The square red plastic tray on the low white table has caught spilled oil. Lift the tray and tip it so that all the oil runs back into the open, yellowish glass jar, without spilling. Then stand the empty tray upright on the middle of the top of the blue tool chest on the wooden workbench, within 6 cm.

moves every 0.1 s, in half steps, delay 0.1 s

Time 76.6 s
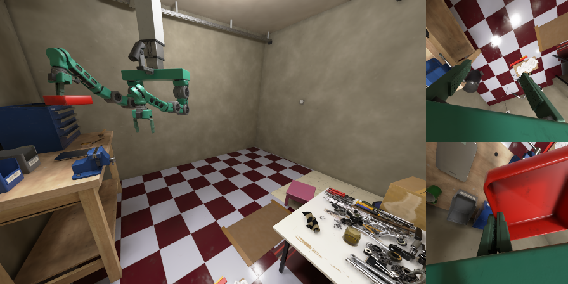C519 R267514469495596474597498477004e288511559 L378567481500600500598500480104e408533566

B494441445
B495447450
B496454457
B498463466
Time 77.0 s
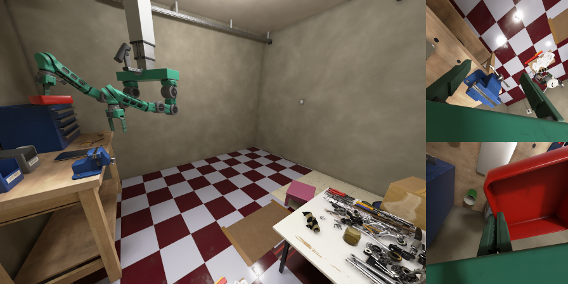C519 R225514492492596474593498463004e256511580 L337567487500600500594500466104e375533568

B498473474
B499483483
B499493493
hold
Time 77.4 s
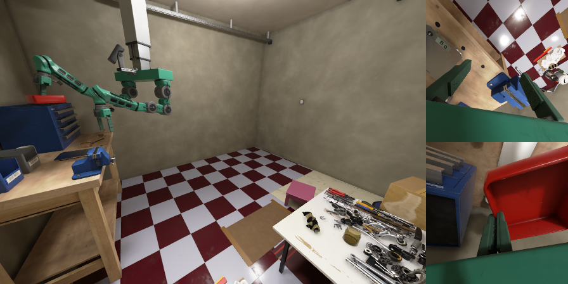C519 R199514511489596476589499454004e242511592 L310567495500600500590500456104e359533570

hold
hold
hold
R490498508500502500500
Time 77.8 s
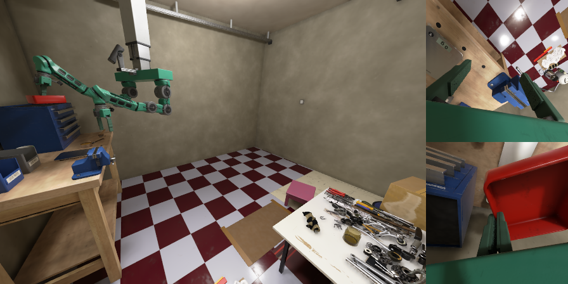C519 R199514511489596476589499454004e242511593 L310567495500600500590500456104e359533570

R476498520500504500500e492494516
R457496537500508498500
R439494549498512498500
R425496559500514498500
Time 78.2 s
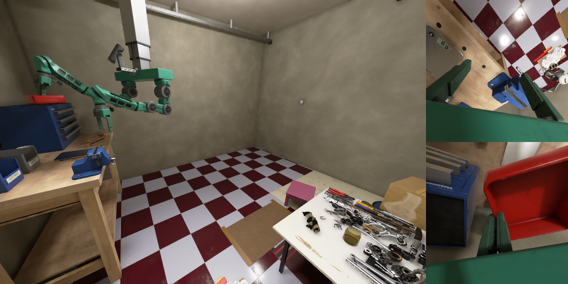C519 R195514515488596476587499452004e240510595 L310567495500600500590500456104e359532570

R417496568500514500500
R415494570500516500500
R413496572500516500500
R413496572500516500500
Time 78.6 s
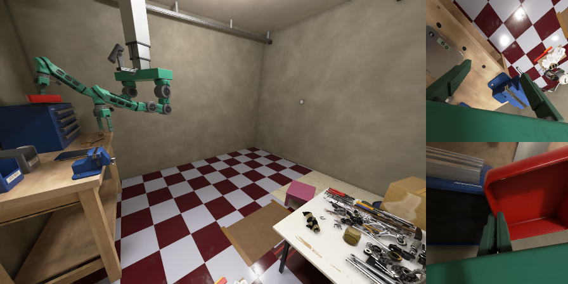C519 R179514528486596477582498443004e233510601 L310567495500600500590500456104e359532571

R413498572500516500500
R413500572500516500500
R413500572500516500500
R413498572498516500500
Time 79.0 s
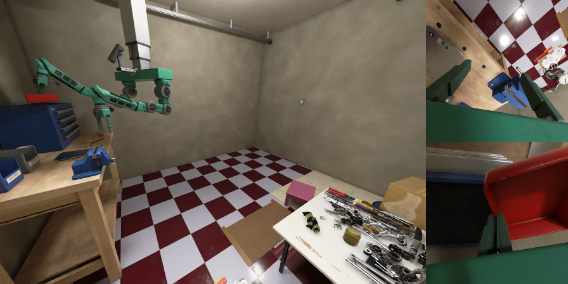C519 R164513540484596479576498435004e226510608 L310567495500600500590500456104e359532571

R415498572498516500500
R415500570500516500500
R413498572500516500500
R413498570500516500500
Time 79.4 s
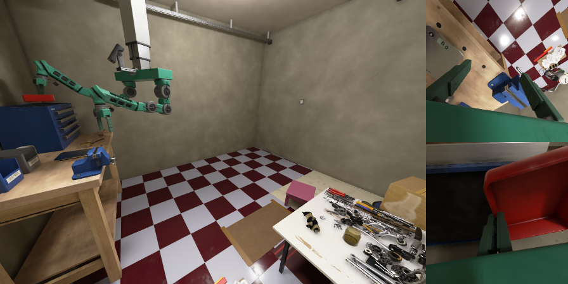C519 R145514557482596481568498426004e217509613 L310567495500600500590500456104e359532571

R413498572498516500500
R415500570500514500500
R417500570500514502500
R423498565500514502500
